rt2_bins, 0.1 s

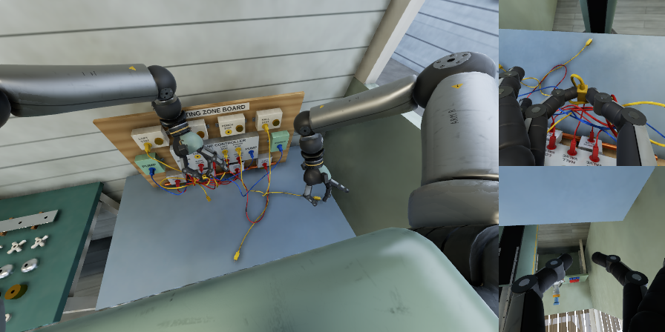R 328 -347 187, -57 -14 -81, 13 -99 8, 25, tips 0 -22 145, 23 102 129, 0 21 146, -23 103 129. L 470 55 305, -52 -22 -82, -8 98 -21, 6, tips 0 13 143, 23 -79 145, 0 -11 146, -23 -77 145. Base. Camera 128 -19 775, 58 -14 -80, -24 -97 0

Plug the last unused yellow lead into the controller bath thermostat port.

0 128 128 128 128 128 128 205 128 128 128 128 128 128 128 128 128 128 128 128 128 128 129 127 137 128 255 128 128 128 128 128 128 128 128 128 128 128 128 128 128 128
